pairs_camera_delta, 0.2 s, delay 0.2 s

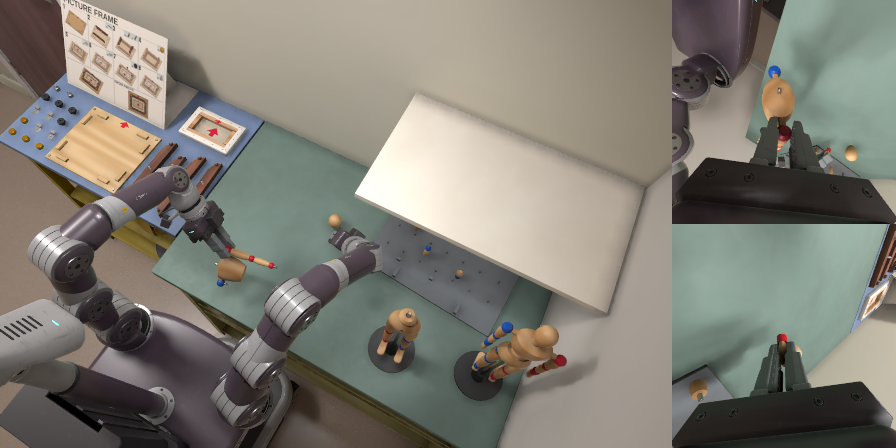R 2 40 1335, -34 -18 92, -72 -58 -38, 11. L -276 64 1195, 43 72 54, 24 -67 70, 20. Base. Camera 1284, 0 -44 -90

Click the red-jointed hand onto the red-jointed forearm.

R: position x=-47 y=+27 z=-4 rotation rx=+0.1 ry=-14.6 rz=+11.5 grip=-11 | L: position x=-7 y=-22 z=+7 rotation rx=+15.7 ry=+3.0 rz=+4.3 grip=-20 | base forward=+0 left=+0 turn_left=+0.0
